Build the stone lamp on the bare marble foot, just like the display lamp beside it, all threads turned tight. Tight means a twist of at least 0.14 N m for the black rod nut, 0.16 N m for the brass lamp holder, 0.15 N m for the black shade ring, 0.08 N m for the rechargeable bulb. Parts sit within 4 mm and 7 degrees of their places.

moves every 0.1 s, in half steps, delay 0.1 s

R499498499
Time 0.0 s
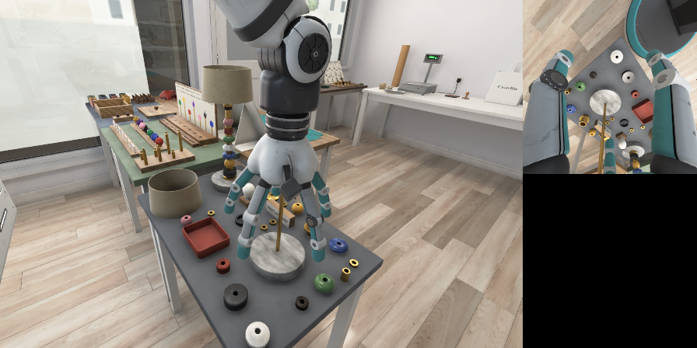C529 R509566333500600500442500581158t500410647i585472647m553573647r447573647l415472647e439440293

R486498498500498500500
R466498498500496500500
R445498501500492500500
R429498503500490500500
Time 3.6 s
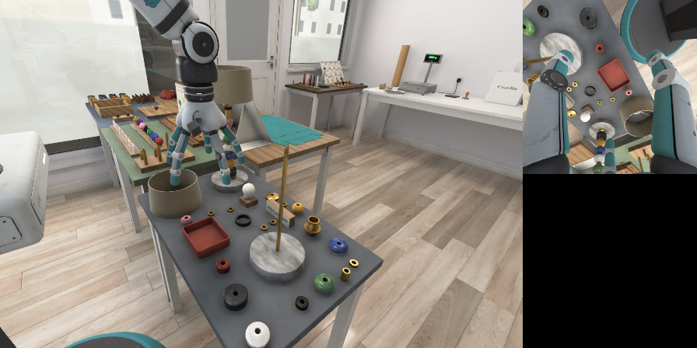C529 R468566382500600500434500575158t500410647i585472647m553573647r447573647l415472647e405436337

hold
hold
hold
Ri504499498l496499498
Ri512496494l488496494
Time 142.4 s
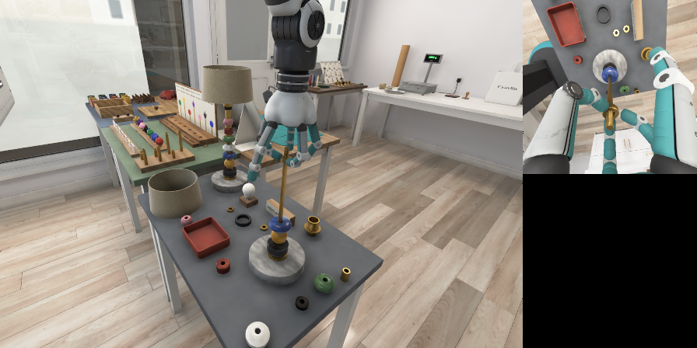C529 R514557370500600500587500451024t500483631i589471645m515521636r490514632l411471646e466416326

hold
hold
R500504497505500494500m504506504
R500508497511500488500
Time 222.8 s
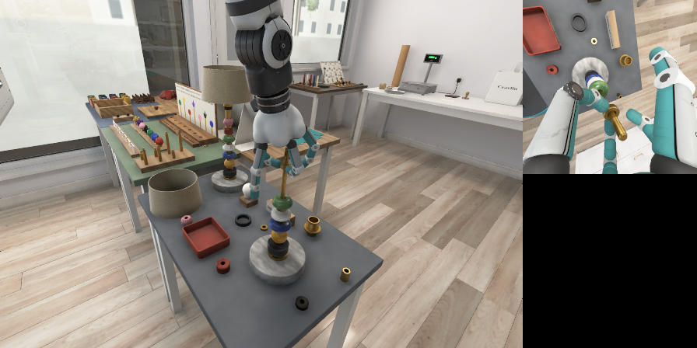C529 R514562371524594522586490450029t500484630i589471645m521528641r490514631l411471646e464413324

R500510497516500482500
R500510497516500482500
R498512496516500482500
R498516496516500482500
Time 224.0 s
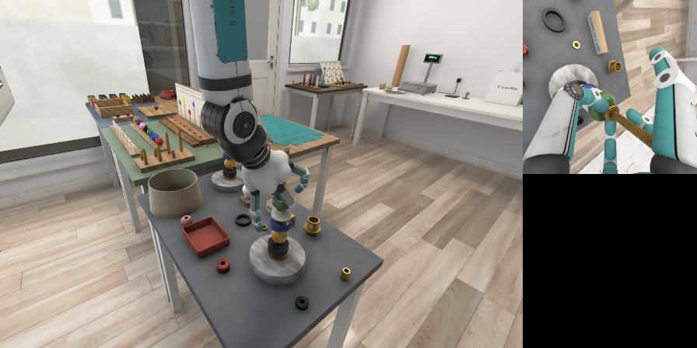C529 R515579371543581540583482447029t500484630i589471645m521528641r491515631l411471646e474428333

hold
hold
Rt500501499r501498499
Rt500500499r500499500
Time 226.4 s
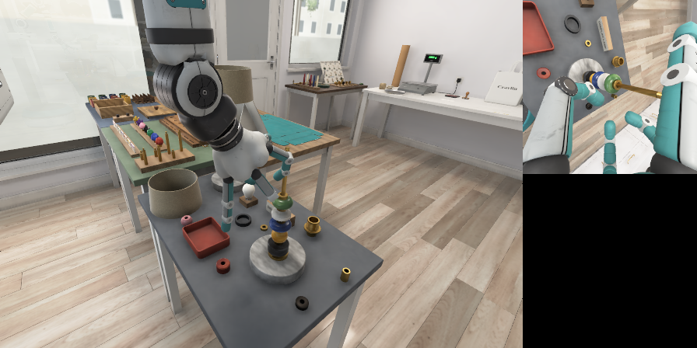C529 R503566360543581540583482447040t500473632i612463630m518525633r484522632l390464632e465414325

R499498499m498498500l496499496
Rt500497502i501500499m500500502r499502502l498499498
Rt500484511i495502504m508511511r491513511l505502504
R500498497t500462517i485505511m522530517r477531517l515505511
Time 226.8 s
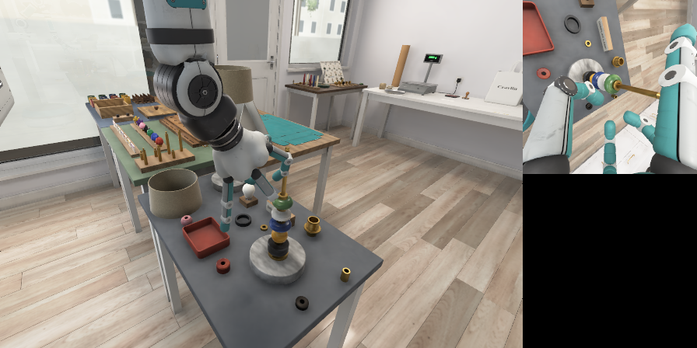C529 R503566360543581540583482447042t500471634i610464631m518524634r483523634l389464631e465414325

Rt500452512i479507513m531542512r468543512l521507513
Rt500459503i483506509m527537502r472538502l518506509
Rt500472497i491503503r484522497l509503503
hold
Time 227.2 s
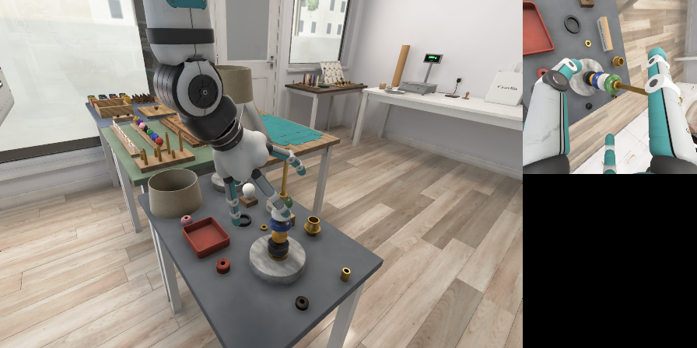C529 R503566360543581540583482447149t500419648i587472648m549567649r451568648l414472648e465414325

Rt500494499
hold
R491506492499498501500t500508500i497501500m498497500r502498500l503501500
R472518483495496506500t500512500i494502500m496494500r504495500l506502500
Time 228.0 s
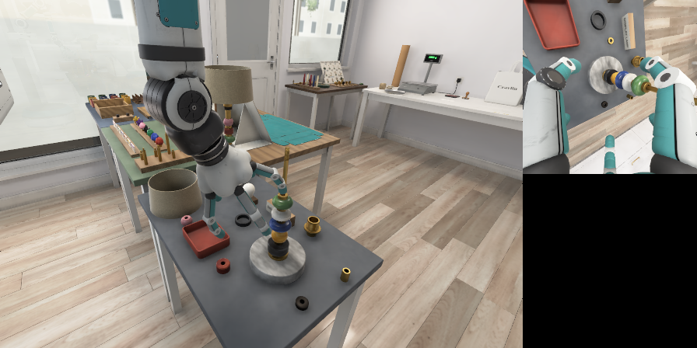C529 R492577355532589532588485454138t500424647i574476647m545562647r454563647l426476647e466418329

R458588510471484525500t500504500i490503500m493491500r506492500l510503500
R468588522471484525500t500505500i490503500m493491500r506492500l510503500
R475586526473484524500t500506500i489503500m493491500r506492500l510503500
R478580526475486521500t500507500i489504500m493491500r506492500l511504500
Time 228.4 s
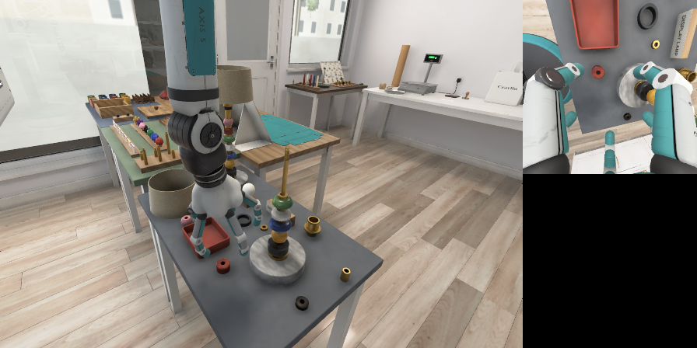C529 R483597358513598515594493467116t500431647i562480647m537551647r461553647l438480647e469432341

R481564520479488516500t500508500i489504500m493491500r506491500l511504500
R488544513483492512500t500508500i489504500m493490500r506491500l511504500
R493524507490496507500t500508500i489503500m493490500r506491500l511503500
R497510503497498503500t500508500i489503500m493490500r507491500l511503500
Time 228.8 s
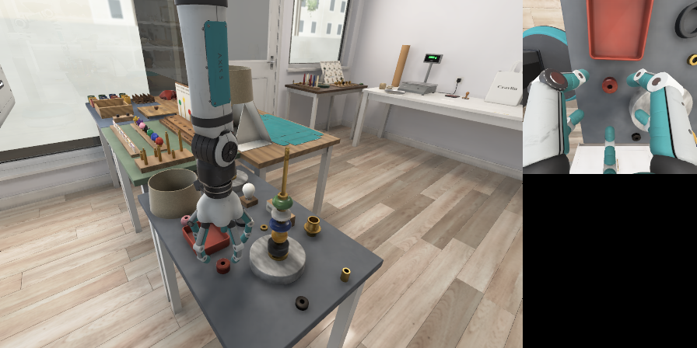C529 R479610362501600500597500475092t500440647i549484647m529540647r469543647l451484647e470446349

Rt500509500i489504500m493490500r507490500l511504500
Rt500510500i489504500m493491500r507490500l511504500
Rt500511500i489504500m496494500r507490500l511504500
Rt500511499i494502499m497495499r504495499l506502499
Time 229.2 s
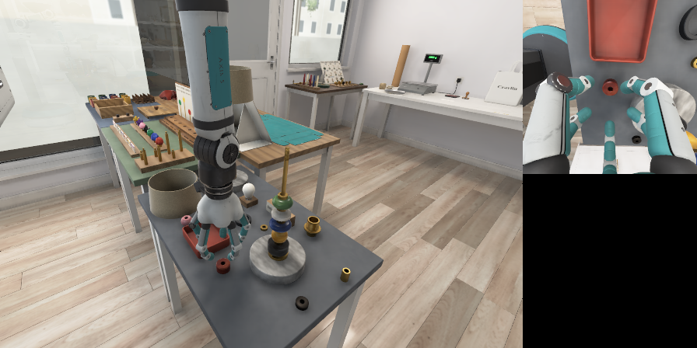C529 R479611363500600500597500476063t500454647i534489647m520528647r478530647l466489647e470447350

Rt500511499i495502499m498496499r504495499l505502499
Rt500511500i497501500m498497500l503501500
Rt500502499i496501499m497497499r503496499l504501499
Rt500512495i481506492m488484492r512483492l519506492
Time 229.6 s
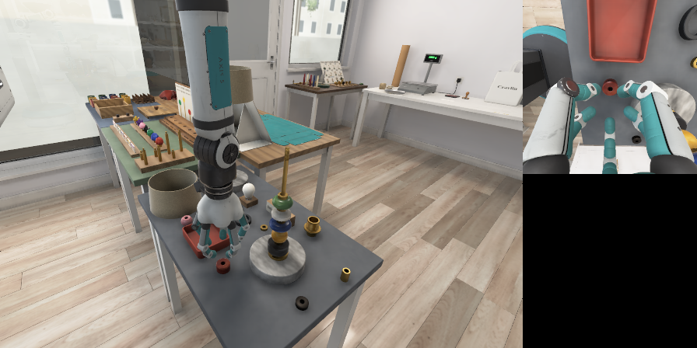C529 R479611363500600500597500476049t500466647i530491647m518525646r481526646l470491647e470447350

Rt500503500i500500501m500500501r501499500l501500500
R500498497i504499502m503504502l496499502
Rt500498502i503499502m502503502r498503502l497499502
Rt500500501i504499501m503504501r497504502l496498502
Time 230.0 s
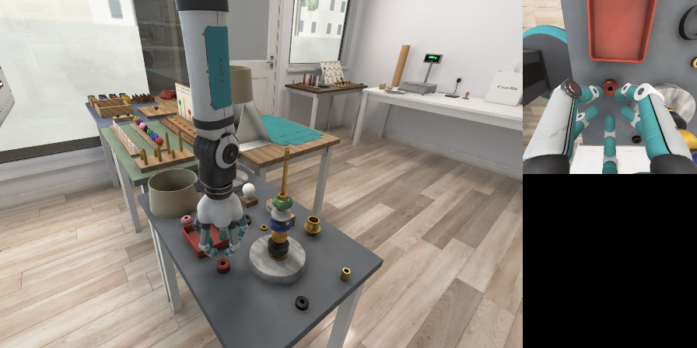C529 R479611363500600500597500476041t500469646i526492646m516522646r484522645l474492646e470447350

R500500497l497499501
R500522497500496500500
R500546497500494500500r499501500
R500562497
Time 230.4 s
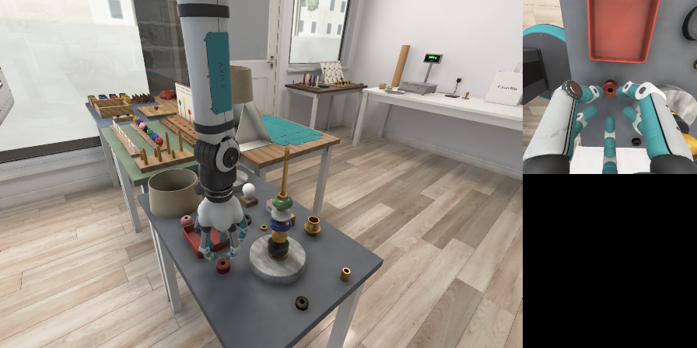C529 R479616362500600500598500478045t500470647i528491647m518525646r482525647l471491647e471452351

R501564499501498499500
R500550497
R500532497
R499516499
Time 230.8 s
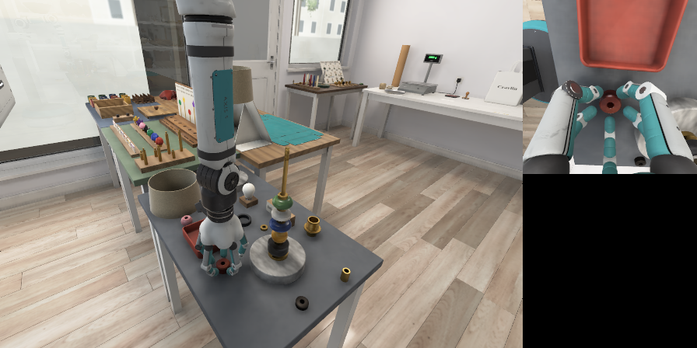C529 R479626362500600500598500479045t500470647i528491647m518525646r482525646l471491647e472462353

hold
hold
hold
Rt500504500i497501500m498498500r502498500l503501500
Rt500505500i495501500m497496500r503496500l505502500
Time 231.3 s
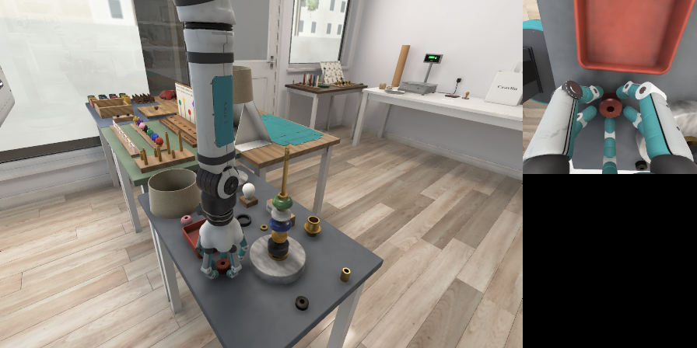C529 R479628362500600500598500479045t500470647i528491647m518525646r482525646l471491647e472464354

Rt500505500l505502500
Rt500505500i495501500m497496500r503496500l505502500
Rt500505500i495502500m497496500r503496500l505502500
Rt500505500i495502500m497496500r503496500l506502500
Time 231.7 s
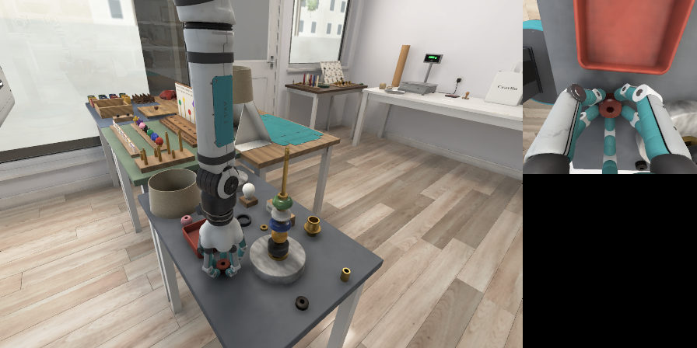C529 R479628362500600500598500479033t500477647i523492647m515520647r486520647l477493647e472464354

Rt500502499i498501499m499499499r501498499l503500499
Rt500504497i493502496m496495496r504494496l507502496
Rt500508496i489503494m494491494r507491494l511503494
Rt500509495i487504493m493489494r508489494l513504493
Rt500509496m493490495r507490495l512504494
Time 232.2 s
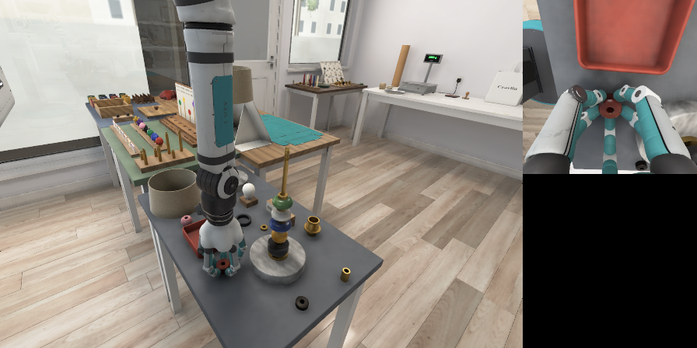C529 R479628362500600500598500479030t500478647i522493647m514519646r486519646l479493647e472464354

Ri488504494
hold
Rr507490494
hold
R501492499
R501476499
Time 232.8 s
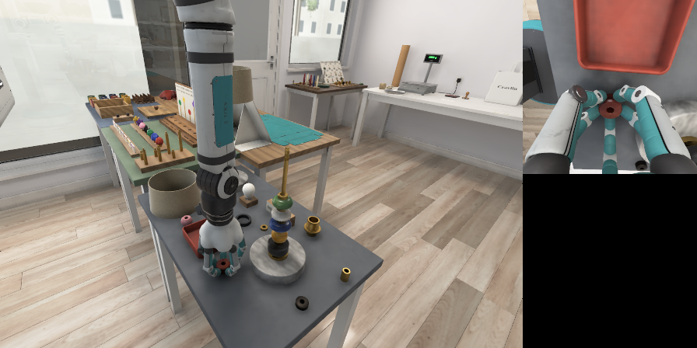C529 R479628362500600500598500479030t500478646i522493646m514519646r487519646l479494647e472464354

R501452499
R504428501
R513410507
R520396513499502501500
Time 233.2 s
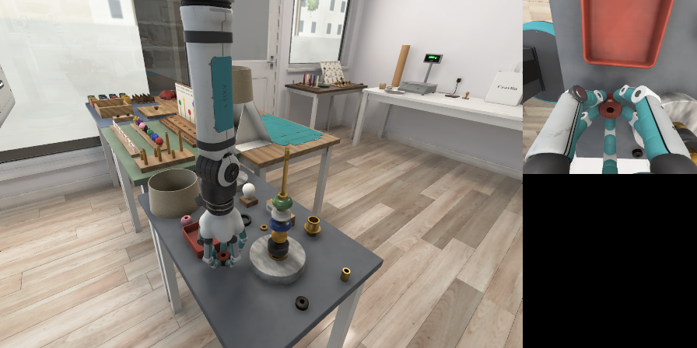C529 R479618363500600500598500479030t500478646i522493646m514519646r487519646l479494647e471455352

R525388518499504501500
R528386517500504500500
R526388516500504500500
R526388516500504500500
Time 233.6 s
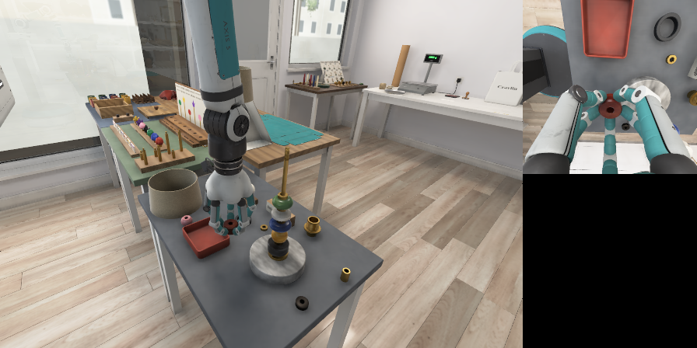C529 R485595367500600500597500477030t500478646i522493646m514519646r487519646l479494647e467434344

R528386517500504500500
R528386517499504501500
R528388517499504501500
R530388517500504500500
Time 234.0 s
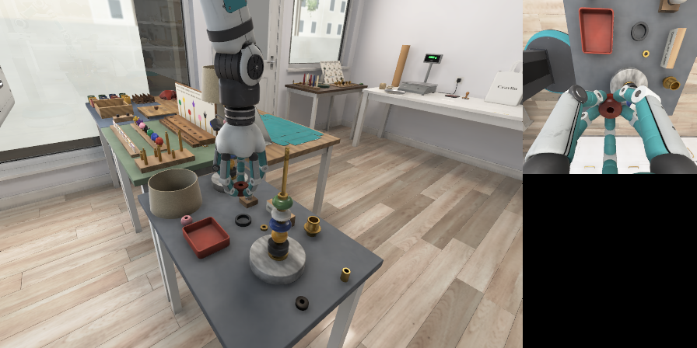C529 R490570371500600500597500474030t500478646i522493646m514519646r487519646l479494647e461417333

R537390510500508500500
R550396502500514500500
R562408495500520500500
R569426485500524500500
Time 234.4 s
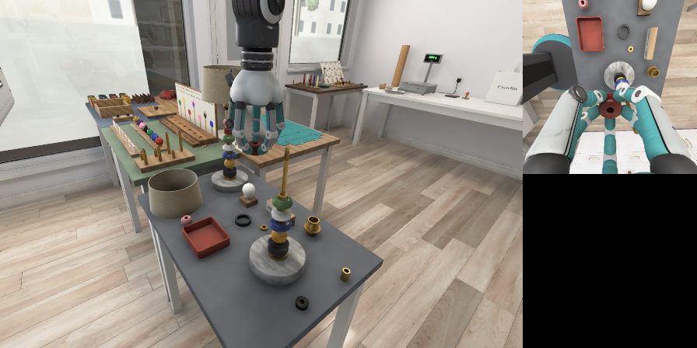C529 R499547374500600500595500468030t500478646i522493646m514519646r487519646l479494647e455407323

R564444481500522500500
R549464483500518500500
R531480488500512500500
R512492492
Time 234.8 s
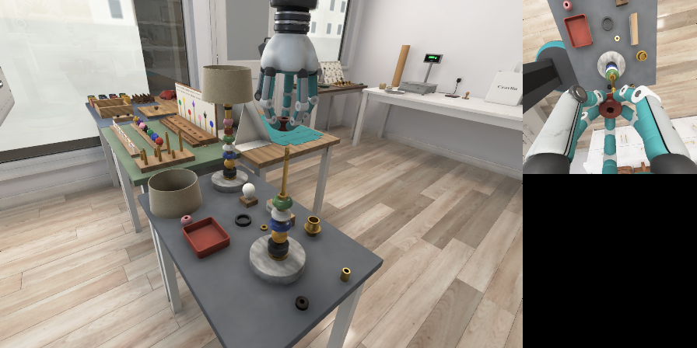C529 R512534371500600500588500453030t500478646i522493646m514519646r487519646l479494647e456405317

Rt500508496r506490494l512503494
hold
hold
R500520497i489504494m493492495r506491495
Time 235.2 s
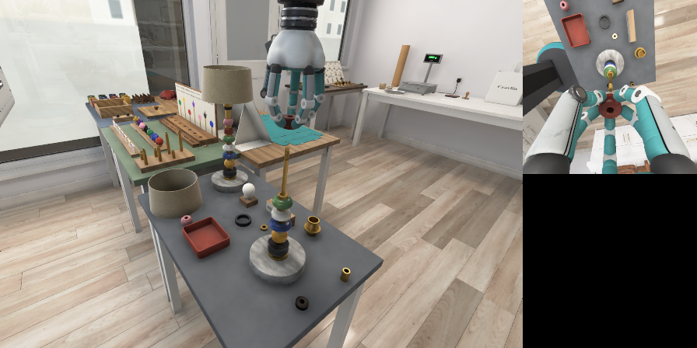C529 R514533370500600500587500451030t500478646i522493646m514519646r486519646l479493647e457405317

R500542497t500507497i490504495m494493496r505492496l510502495
R499548499t500506497i491504495
R499538499i491503496r505493496l509502495
R498528496m495494497l509502496
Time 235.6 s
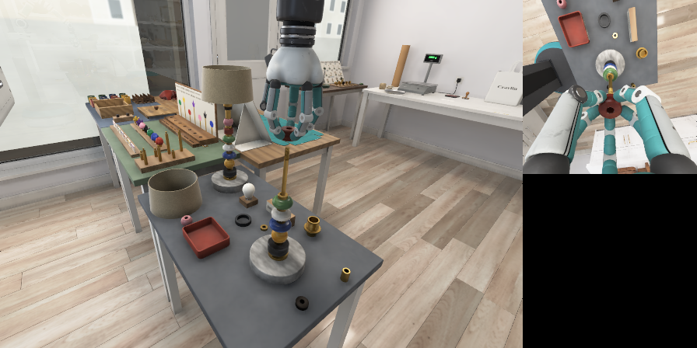C529 R514542370500600500587500451030t500478646i522493646m513519646r486519646l479493646e460409320

R498520496t500506498i492503497m496494497r505493497
R500520497t500505498r505494497l508502496
R500526497i492502496
R500528497
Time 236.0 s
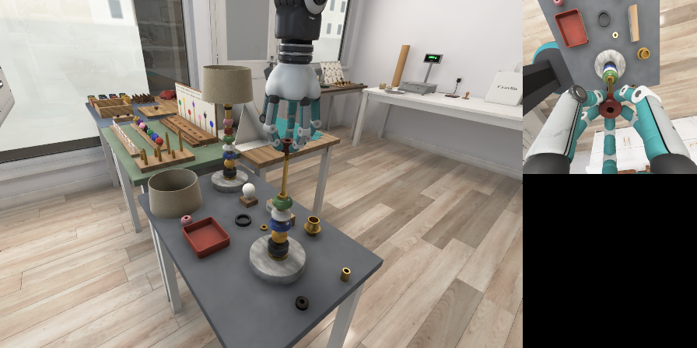C529 R514546370500600500587500451030t500478647i522493647m514519646r486519646l479493646e462410322

R500524497
R500514497r504494497
hold
Rl508503497
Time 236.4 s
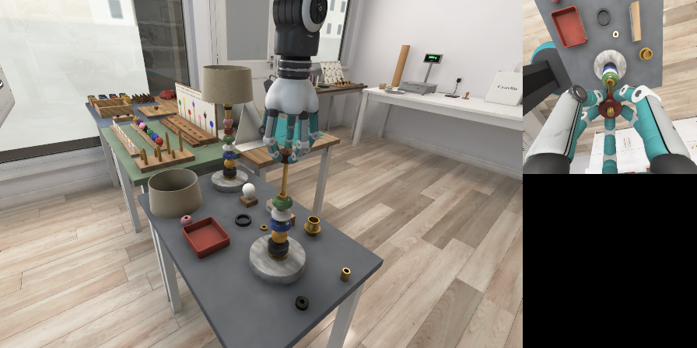C529 R514552370500600500587500451030t500478647i522493646m514519646r486519646l478493646e464413324

hold
Ri502499500m501501500l498499500
hold
Rm501501500
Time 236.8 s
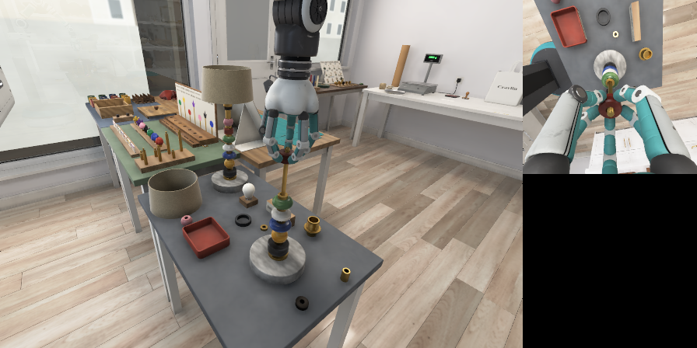C529 R514552370500600500587500451031t500478647i522492646m514520646r486519646l478493647e464413324

Ri502500500m501502500l498499500
hold
Rr503493497
Ri502499500m501502500l498500500
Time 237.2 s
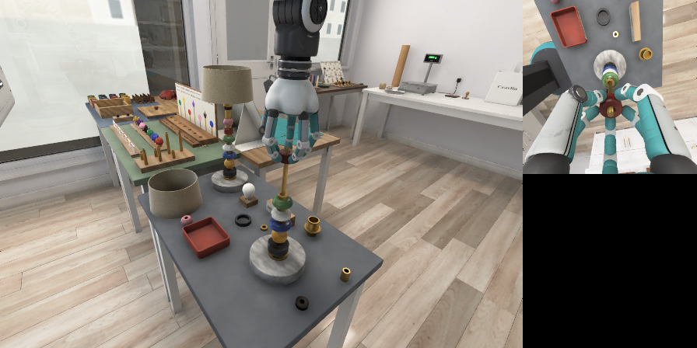C529 R514552370500600500587500451032t500478646i525492647m516522646r487520646l476492646e464413324

hold
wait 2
R498504496505500494500i509497500m505507500l490496500
R497510494511500488500
R496510493514500485500l489496500
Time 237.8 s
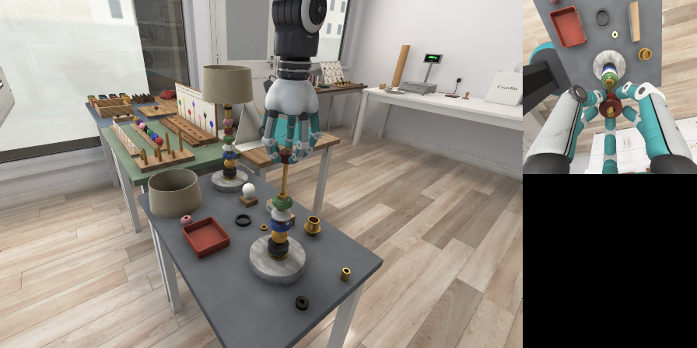C529 R514552370502600502587500451035t500478646i528491647m518525647r487519646l472491647e464413324

R497508494515500484500m502503500l491497500
R497510494516500482500
R497510494518500481500
R497510494518500481500
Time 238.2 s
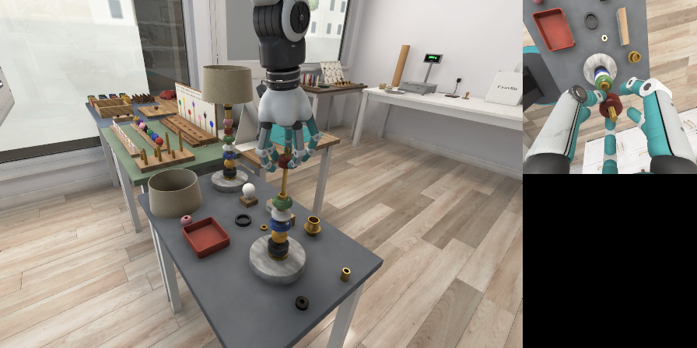C529 R514555370513598513587494451039t500478646i535488647m522530647r487519646l460487647e462410322

R497510494516500482500
R497512494516500482500
R497512494516500482500
R497512494516500482500
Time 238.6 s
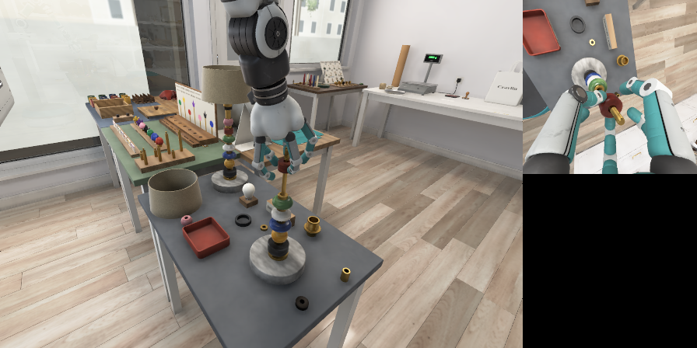C529 R513558370527593525586489449039t500478646i536488647m522531647r487519646l459486647e461410321

R497514494516500482500
R497528494514500485500
R496544496511500488500
R498548496
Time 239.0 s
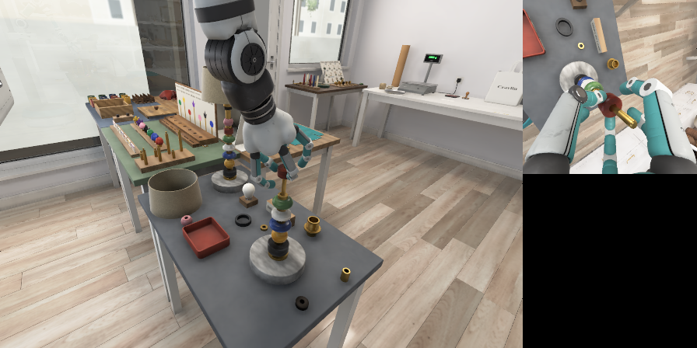C529 R513562369538586535584484448039t500478646i536488647m522531647r487519646l459486647e464412323

R500542497
R500532497
R500522497
R498510496
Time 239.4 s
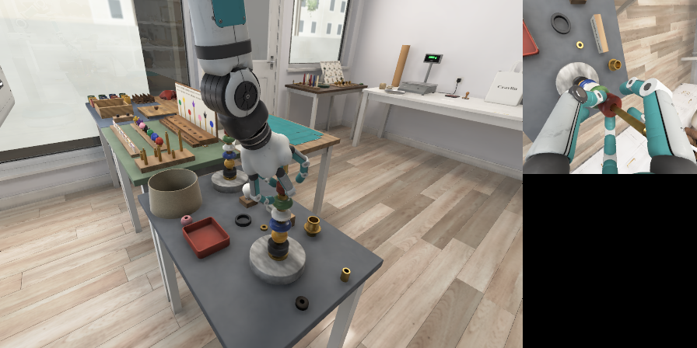C529 R513571369540584537583483447039t500478646i536488647m522531647r487519646l459486647e469420329

hold
hold
Rt500502499r502497499
Rt500499500r500499500
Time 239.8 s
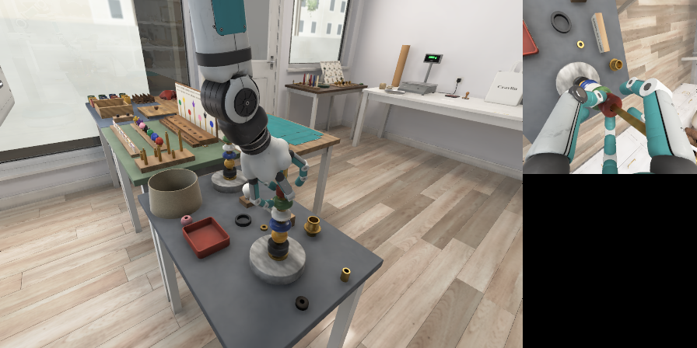C529 R513573369540584537583483447039t500478646i536488647m522531647r487519646l459486647e470421329

Ri501500500r499500500l499500500
Rt500499500m501501500r499500500
Rt500499500i502499500m501502500r499501500l498499500
Rt500499500i502499500m501502500r499501500l498499500
Rt500495500i505498500m503504500r497504500l495498500
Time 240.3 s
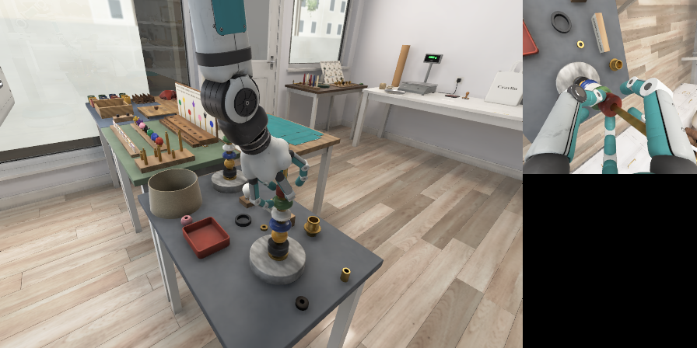C529 R513573369540584537583483447042t500476646i537488647m523532647r486520647l458486647e470421329

Rt500488500i508498500m505506500r493510500l492498500
Rt500486500i506498500m504505500r492510500l494498500
Ri502499500m502502500l497499500
Ri499500500l501500500
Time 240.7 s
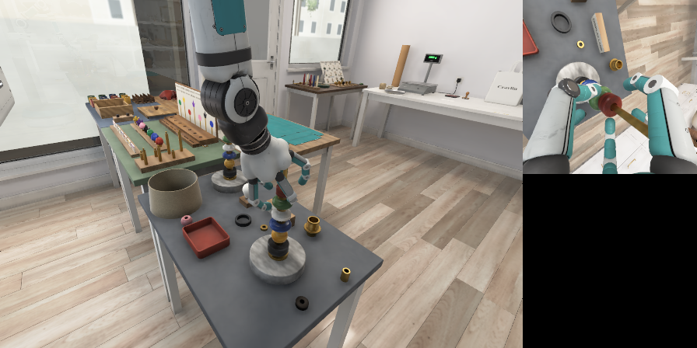C529 R513573369540584537583483447063t500464647i544486647m527537647r479529647l451484647e470421329

Ri498501500m499498500l502501500
Ri497501500l503501500
Ri497501500m498497500
Ri497501500l503501500
Ri497501500m498497500l503501500
Ri497501500l503501500
Rm498497500l503501500
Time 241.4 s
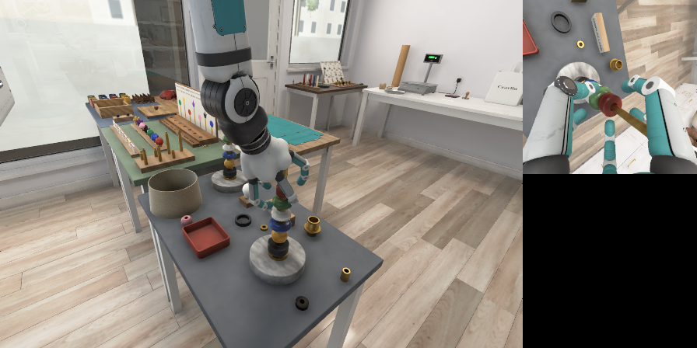C529 R513573369540584537583483447063t500461647i538487647m524533647r477531647l455485647e470421329

Rl503501500
R497498497m499499500l503501500
Rl503501500
R498498496l503501500
R491490489l503501500
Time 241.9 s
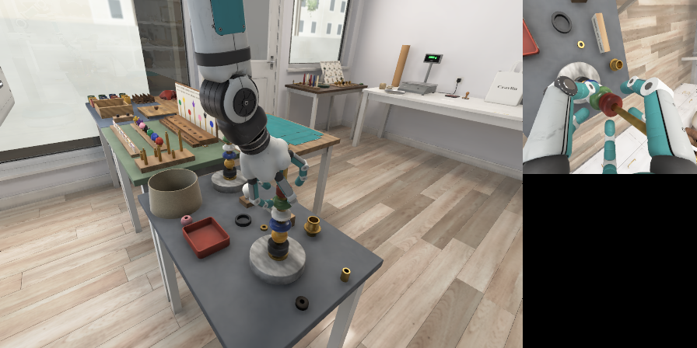C529 R513573369540584537583483447062t500461647i537488647m523532647r477531647l459487647e470421329

R479476478l503501500
R468458467
R456446456
R457446458
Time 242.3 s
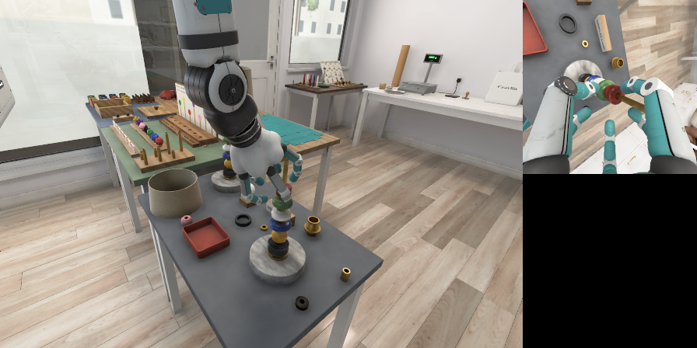C529 R507566364540584537583483447062t500461647i537488647m523532647r477531647l462488647e466416326

R468460467
R481476479
hold
hold
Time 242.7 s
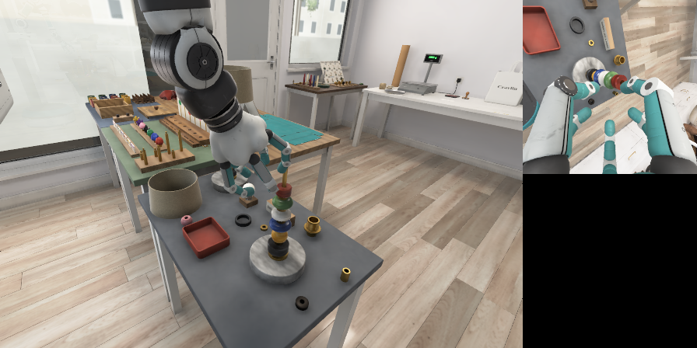C529 R501559358540584537583483447062t500461647i537488647m523532647r477531647l463488647e459408319

hold
hold
Rt500498501i504499501m502502501r498503501l496499501
Rt500485504i516495503m509512504r491512504l484495503
Rt500470505i545485500m519526504r482526504l455485500
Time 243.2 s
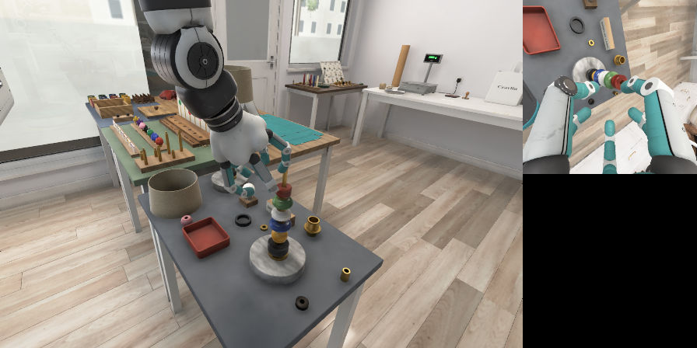C529 R501559359540584537583483447065t500459647i539487647m524533647r476533647l461487647e459407319

Rt500457500i563480487m524534500r475535500l437480487
Rt500468497i551484484m521529496r479529496l449484484
Rt500478495i528491486r487518495l472491486
Ri513496491m506508497l487496491
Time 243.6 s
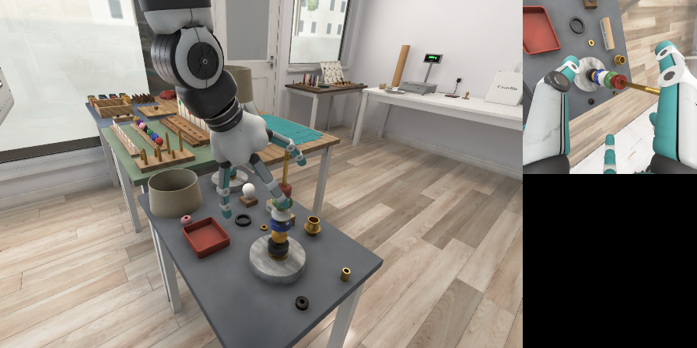C529 R501559359540584537583483447152t500416649i601468638m549568649r451568649l399467638e459407319

Ri508497493l492497493
Rt500500499i507498495l493498494
R486496501499492499500t500505500i505498496m498498500r502497500
R465494508493480499500t500508500m496494500r504494500
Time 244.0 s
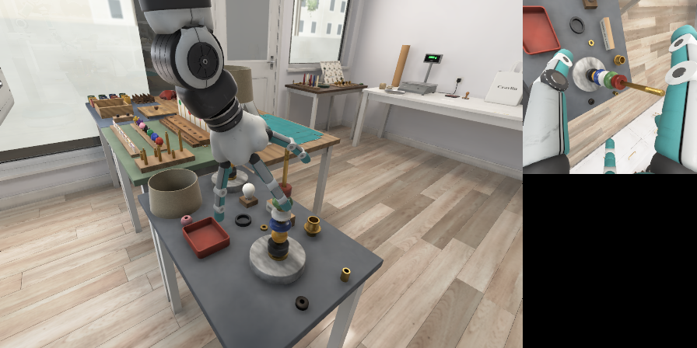C529 R501559359540584537584483448158t500410647i612464630m553573647r448573647l389464630e459407319

R437492521486464498500t500510500m494492500r505492500
R413494531480446495500t500510500m494492500r506492500
R408502546474432492500t500508500m494492500r506492500
R416514561470422491500t500506500m494492500r506492500
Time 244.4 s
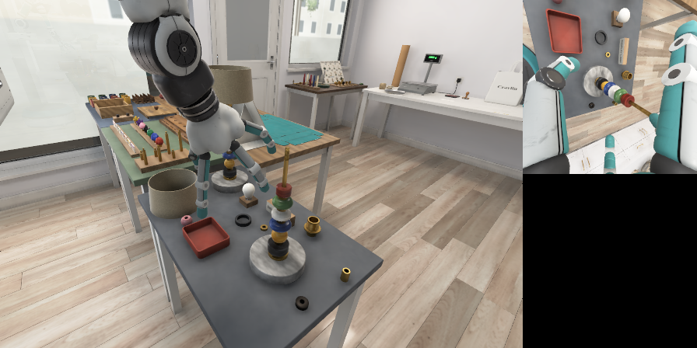C529 R486558364530588537595476480139t500423647i613463629m545563647r454563647l387464629e452405321

R438530573467418491500t500505500m494492500r506491500
R466548580467418491500t500506500m494492500r506491500
R494560582471426493500t500507500m494491500r506491500
R517562576476438494500t500507500m494491500r507491500
